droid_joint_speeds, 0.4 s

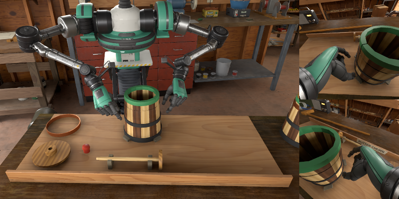R joints 92 55 -106 117 46 -37 90, 490 -63 886, -5 48 -88, 100 6 -2, 34, tips 14 11 124, 21 83 125, 6 37 69, -9 34 64, -20 35 59. L joints 44 72 -59 128 39 -46 88, 459 154 883, 7 -51 -86, -98 -18 4, 33, tips 12 -11 124, 20 -82 125, 5 -37 68, -10 -35 64, -20 -35 58. Torso joints 255. Base. Camera 1305 -15 1440, -85 9 -52, 11 99 -1

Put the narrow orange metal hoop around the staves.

[0.10, 0.33, -0.14, 0.10, 0.15, 0.17, -0.27, 0.64, 0.005, -0.001, 0.001, 0.000, -0.002, 0.001, 0.000, 0.000, 0.000, 0.000, 0.000, 0.000, 0.000, 0.000, 0.000, 0.34, 0.15, 0.23, 0.23, 0.56, -0.33, -0.13, 0.64, 0.004, 0.002, -0.001, 0.000, 0.000, 0.000, 0.000, 0.000, 0.000, 0.000, 0.000, 0.000, 0.000, 0.000, 0.000, -0.003, 0.000, 0.000, 0.000]
